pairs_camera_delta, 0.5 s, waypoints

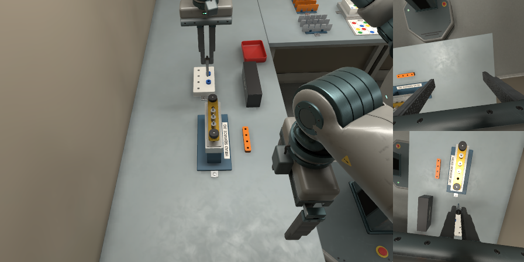R 31 -214 769, 5 61 79, -100 2 5, 13. L 171 127 500, 6 60 79, -1 80 -61, 128. Base. Camera 729, -5 -61 -79

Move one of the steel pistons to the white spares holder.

R: position x=-22 y=-116 z=+109 rotation rx=+0.4 ry=+0.0 rz=+0.0 grip=-13 | L: position x=+1 y=+0 z=+0 rotation rx=+0.0 ry=-0.1 rz=+0.1 | base forward=+0 left=+0 turn_left=+0.0
